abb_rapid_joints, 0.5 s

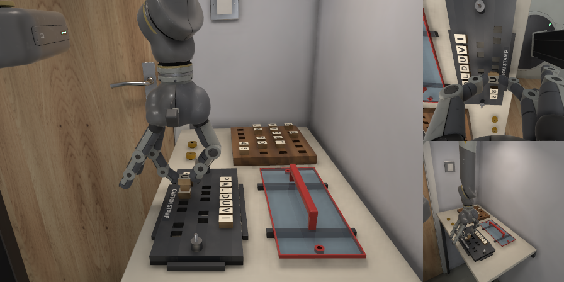R joints 7 41 -2 141 -47 -3 -128, 371 -46 82, 1 0 -100, -98 21 0, 18, tips 0 -22 175, 30 105 172, 0 19 177, -30 100 175. Torso joints 949. Camera 347 -590 354, 13 92 -36, 99 -16 -4
MoveAbsJ [6.5,40.6,-2.1,140.6,-47.1,-2.5,-127.9], vmax, fine, tool0;
g_MoveTo 18.1;
Set_thumb [0.0,-22.4,175.0];
Set_index [30.3,105.0,172.2];
Set_middle [0.0,19.0,177.5];
Set_ring [-30.3,99.9,174.6];
Set_torso [949.1];

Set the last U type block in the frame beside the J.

MoveAbsJ [2.8,44.2,-6.5,140.1,-45.0,-7.2,-127.3], vmax, fine, tool0;
g_MoveTo 3.5;
Set_thumb [0.0,-9.6,170.2];
Set_index [30.3,104.9,172.2];
Set_middle [0.0,-3.3,167.9];
Set_ring [-30.3,99.8,174.7];
